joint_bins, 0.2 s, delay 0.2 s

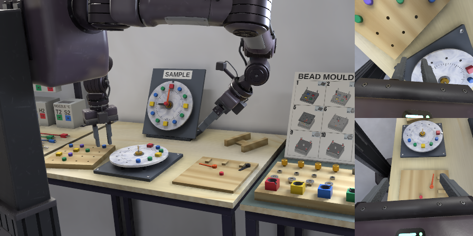R joints 81 60 -104 95 -60 37 13, 410 -189 189, -28 64 -72, 92 40 0, 110. L joints 72 56 -114 125 -61 -30 43, 279 197 83, 0 -1 -100, 94 -35 0, 30. Torso joints 887. Base. Camera -530 -1083 571, 65 71 -27, 73 -68 -7

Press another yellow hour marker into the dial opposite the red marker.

128 128 128 128 128 128 128 254 122 165 130 124 144 137 144 70 128 128 128 128
